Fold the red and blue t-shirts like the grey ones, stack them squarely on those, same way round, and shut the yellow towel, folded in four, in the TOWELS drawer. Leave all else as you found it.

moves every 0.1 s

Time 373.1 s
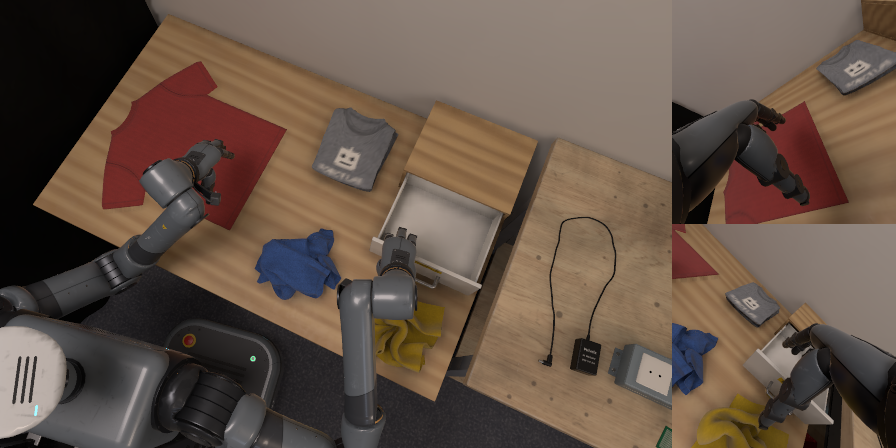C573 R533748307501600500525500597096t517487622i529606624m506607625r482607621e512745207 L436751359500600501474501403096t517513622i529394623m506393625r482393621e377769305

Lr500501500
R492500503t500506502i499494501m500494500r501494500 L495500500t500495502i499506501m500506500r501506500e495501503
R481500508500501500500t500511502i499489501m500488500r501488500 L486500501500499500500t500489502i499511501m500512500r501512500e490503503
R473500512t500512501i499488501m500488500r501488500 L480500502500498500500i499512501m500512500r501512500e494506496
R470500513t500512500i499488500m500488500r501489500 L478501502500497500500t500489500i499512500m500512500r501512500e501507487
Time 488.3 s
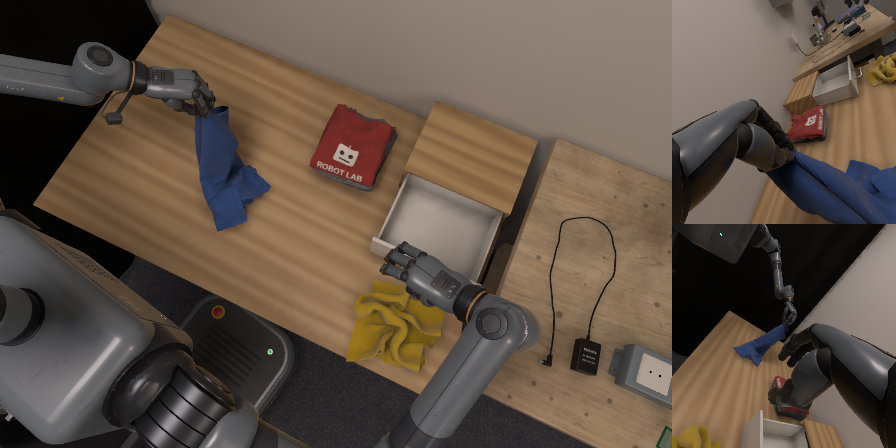C573 R535714291467590527431457558045t517516623i526577625m506577625r485578621e511699204 L432726388527596504405527485000t515462624i524450625m506449625r487453621e322646358

L489534533500494504500
L488534532500493504500
L489533532500493503500
L489534531499493503500
L489532530499494504500
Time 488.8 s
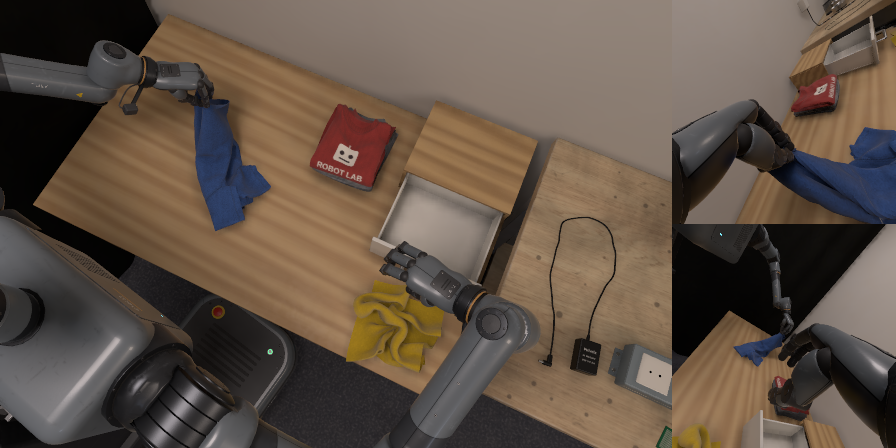C573 R535714291467590527431457558045t517516623i526577625m506577625r485578621e511699204 L426745406520598505406521473000t515462624i524450625m506449625r487453621e327657363

L489531529500494504500
L490529529500494503500
L490529527500494503500
L491527526500495503500
L491526525500495502500
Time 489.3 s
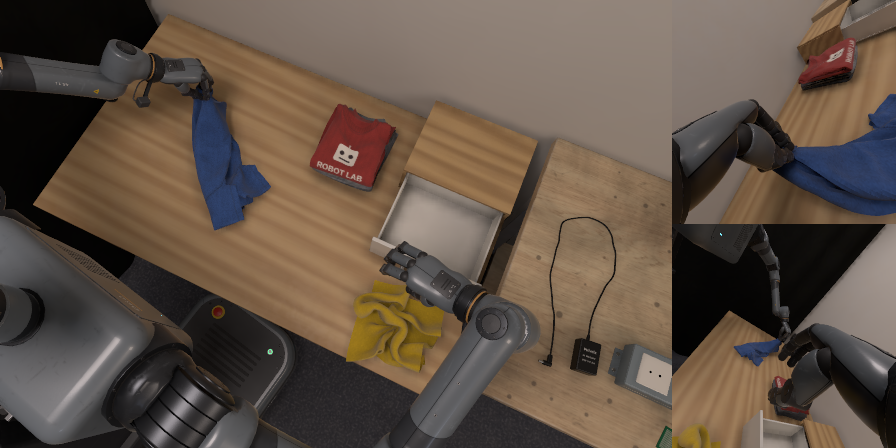C573 R535714291467590527431457558045t517516623i526577625m506577625r485578621e511699204 L420762421513599505408514463000t515462624i524450625m506449625r487453621e334667368

L492523524500496502500
L492522523500496502500
L492521522500496501500
L492521521500496501500
L493519520500497501500
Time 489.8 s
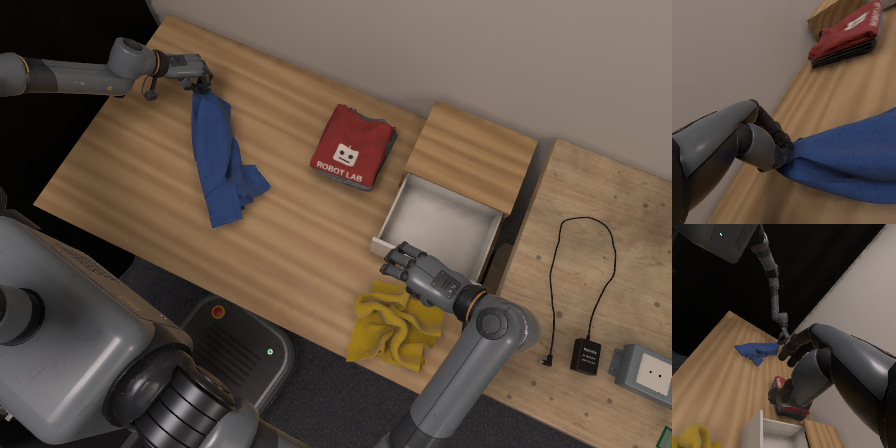C573 R535714291467590527431457558045t517516623i526577625m506577625r485578621e511699204 L416774434511599505411512456000t515462624i524450625m506449625r487453621e341677370

L493518519500497502500
L493517518500497502500
L494516518500497501500
L494517517500497501500
L494515516500498501500
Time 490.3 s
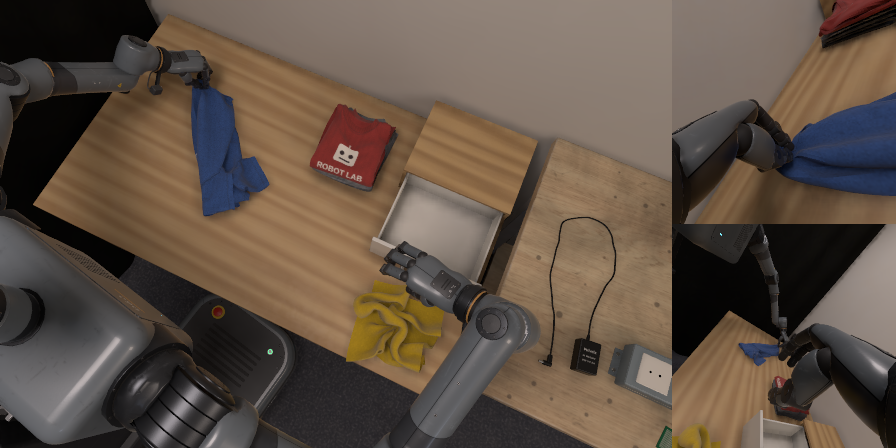C573 R535714291467590527431457558045t517516623i526577625m506577625r485578621e511699204 L412784444508600504413509451000t515462624i524450625m506449625r487453621e351686370

L496509510
L499503504
L500500500501499500500
hold
hold
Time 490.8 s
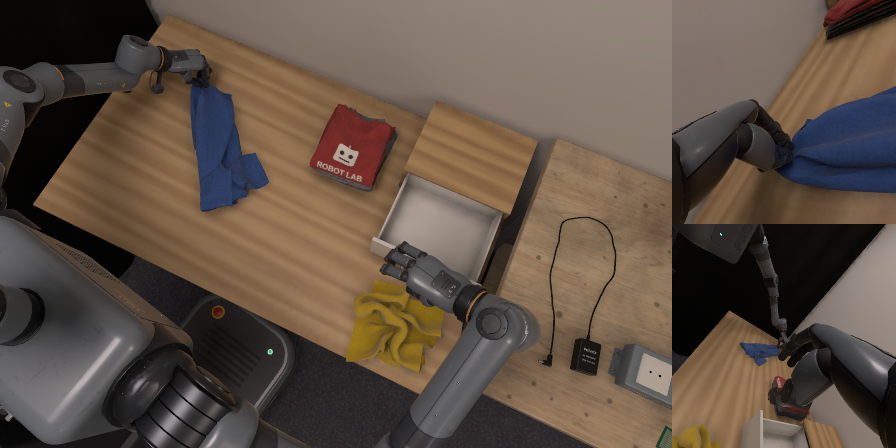C573 R535714291467590527431457558045t517516623i526577625m506577625r485578621e511699204 L411786447508600505414509450000t515462624i524450625m506449625r487453621e354690370

hold
R499500501500500499500t500504500i500496500m500496500r500496500 L500500501t505472487i499516493m500508496r500499500
R497500502499501499500i500498500m500499500r500495500 L500499501t503485493i500505497m500499498r499493500
R496500502t501513498i500494499m500496499 L500499501t502506499i501488501m500489500r498482501
R496500502500501499500t501500500i500500501m500499500 L500499501t501518500i502478500m500479500r498479501
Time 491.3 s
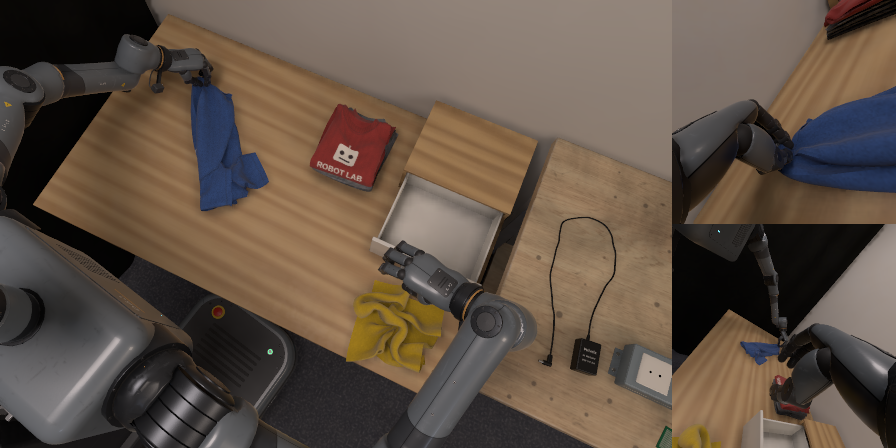C573 R534714292468591527431459559033t517524623i526573624m506574624r485574621e511699203 L411786447508600505414509450003t517463622i524444625m506443624r486441622e355690370

R496501502500501499500t501508499i500495500m500496500 L500499501t501520501i502479500m500481500r499486500
R496501502499501499500t499496501i500500501m500499500 L500498501t500514501r499492499
R492505507498502499500 L499493499t500505500i500496500r499495499
R486509513498504498500i500502500m500501500 L498487497
R483511516498505497500t500498500 L497484496
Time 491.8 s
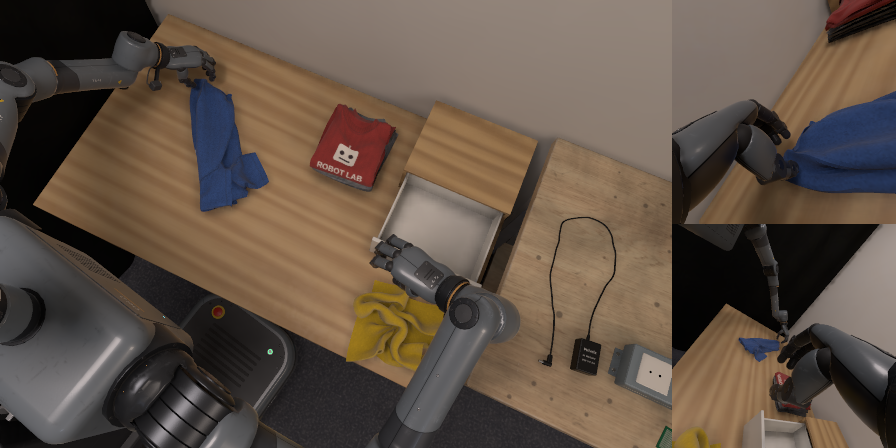C573 R529717296472593526433462564035t517521624i526573625m506573624r485573621e510700202 L411782447508600505414509450036t517480624i526427625m506427624r485428621e352686371

R482512516498506497500 L498483495r500499500
R480514517497506497500 L498482494
R479515519497506497500 L497482492
R477516522497507497500 L496484490
R475518523497508497500 L495486488
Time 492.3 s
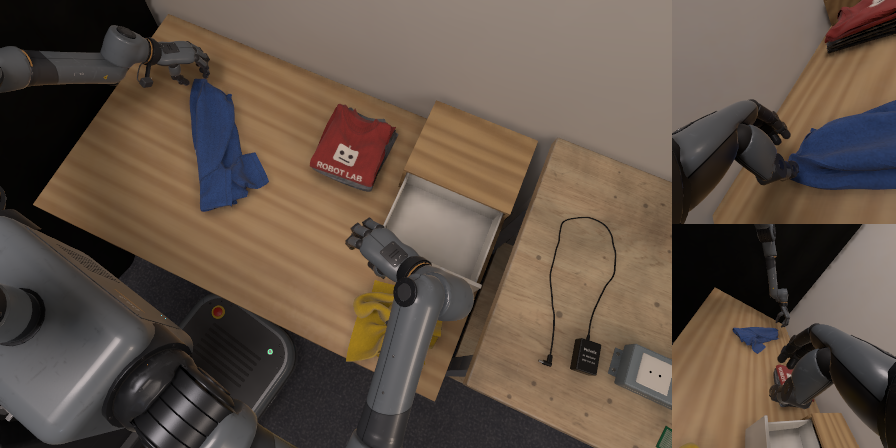C573 R519724306480595523438469573036t517520623i526573625m506573624r485573621e508702201 L409773443508600505414509450037t517480623i526427625m506427624r485427621e344677371

R473519525497508497500 L494490485499500501500
R470520526496508497500 L494495482499499501500
R469522527496507497500 L495497478499499501500
R468523529496507497500 L494498473498499501500
R467524530496507497500 L495497468498498501500
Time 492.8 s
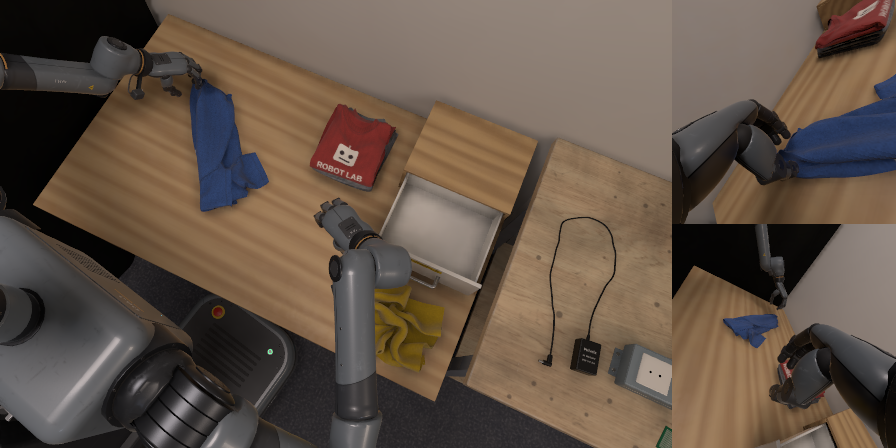C573 R501738322488598516449480584036t517520623i526573625m506573624r485573621e508705206 L406770430506600504415507448037t517480623i526427625m506427624r485427621e335670368

R466524530496507497500 L495498463499498501500
R466523529496508497500 L495498459499499502500
R466523528496508498500 L496498455499499502500
R468523527496507498500 L497498453499499501500
R469522526496506497500 L496499452499499501500
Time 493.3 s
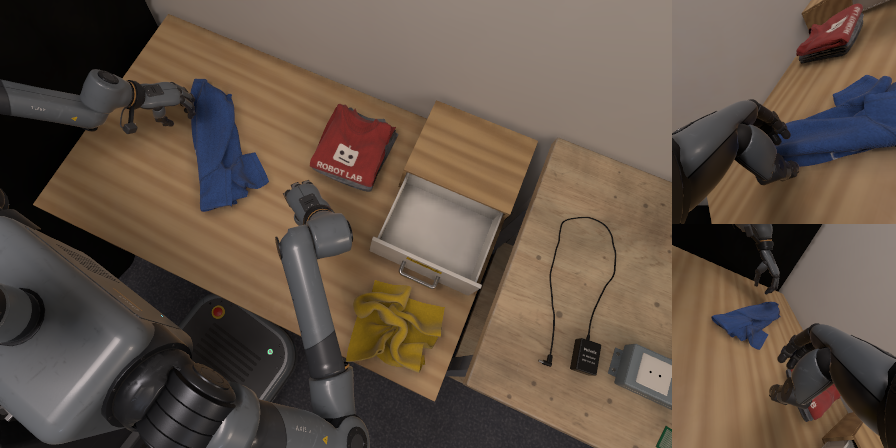C573 R483751337494599509460489591036t517520623i526573625m506573624r485573621e505716221 L404769406503600503416504446037t517480623i526427625m506427624r485427621e323666360

R471521525496506497500 L496499453499499501500
R473520523497506498500 L497499454499499501500
R475518521497505498500 L498499456498499501500
R477516519497505498500 L498499457
R479515517497505498500 L498500460499499501500
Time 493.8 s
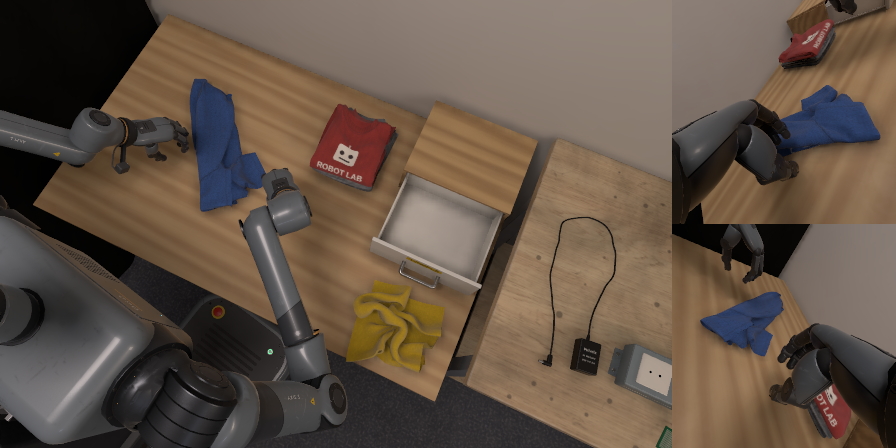C573 R469760348498600503469497595036t517520623i526573625m506573624r485573621e497725237 L402768382501600501417501444037t517480623i526427625m506427624r485427621e315663353

R481514515498504499500 L497500462
R482512514498503499500 L498499463499499501500e496497495
R484511512498503499500 L498500467e497497498
R490507507499502499500 L499500480
R497502503
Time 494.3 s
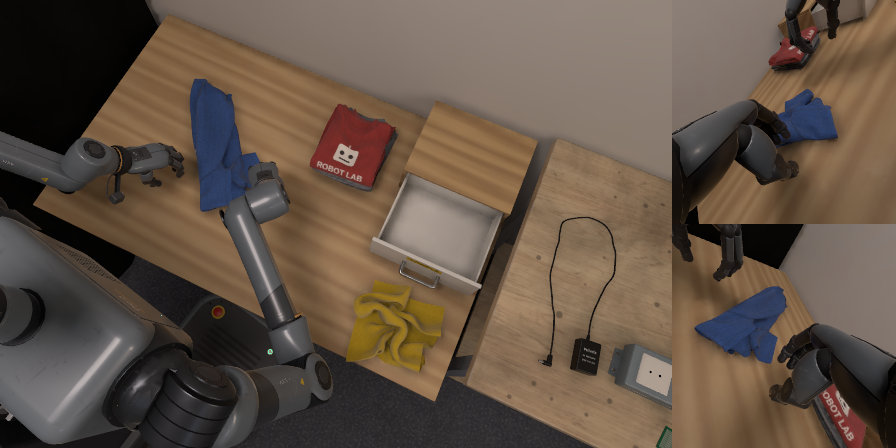C573 R462766354500600499474501597036t517520623i526573625m506573624r485573621e490728245 L401768366500600501418500443037t517480623i526427625m506427624r485427621e313662351

hold
hold
R496507507501501500500i500499500r500498500 L506506497500497500500t500497500i500503499m500502500r500503500
R491515516501502500500t500505500i500497500m500499500 L512513494500494499500m500501500
R486521523501503500500t500502500i500499500r500499500 L517518492501492499500t501488498i499508499m500503500
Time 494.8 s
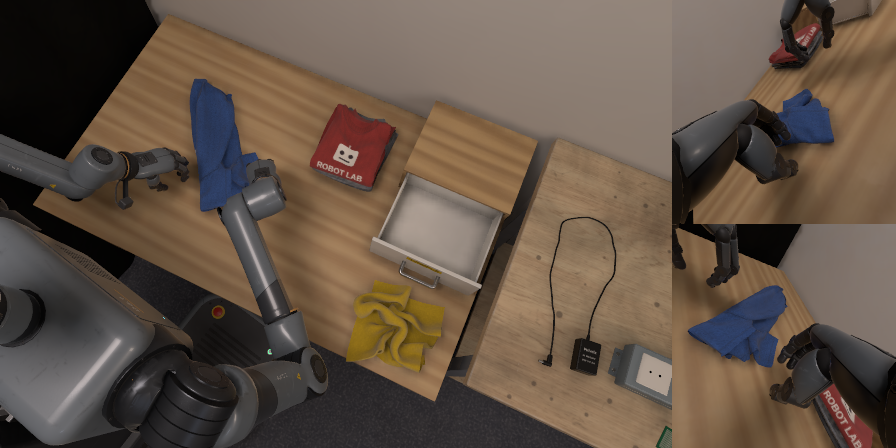C573 R459770359500600500476500597033t517523623i526571625m506573624r485572621e488729248 L405772365501600501422501438032t517477623i526430624m506428624r485430621e314668352

R484525527501503500500t500504500i500498500 L521521491501490499500t500499500i500499500m500500501
R483526528502503500500t500499500i500501500 L522522490501489499500t501492499i500504500m500503500
R483525527502504500500e489496526 L522521490501490499500t499504501i500498501m500502500
R485522523502503500500i500501500e498492525 L519517491501492500500
R489518519502502500500e499492521 L515514492501493500500i500498500
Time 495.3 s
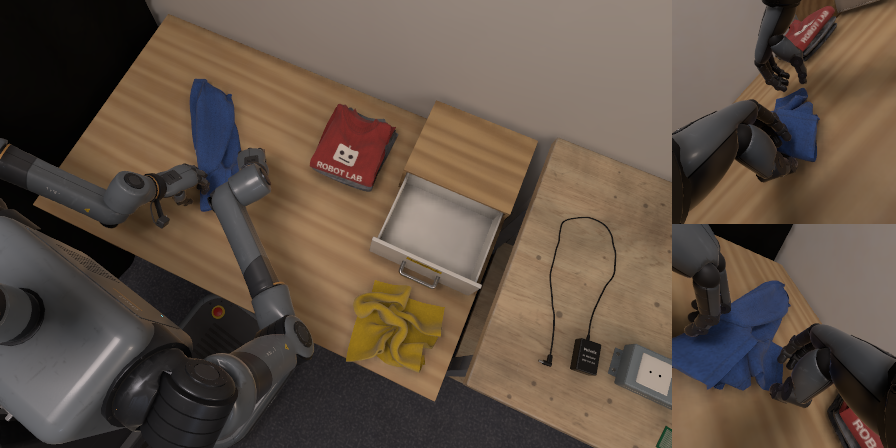C573 R450784373500600502482498598033t517522623i526572625m506572624r485572621e481728262 L416783360502600502434503425028t517475623i526431625m506431624r485430621e321689352

R493515511e497496512 L509513495
R497514504e497500504 L504514498
R498516500 L502516499
R498517500 L502517498
R499516500 L501516499
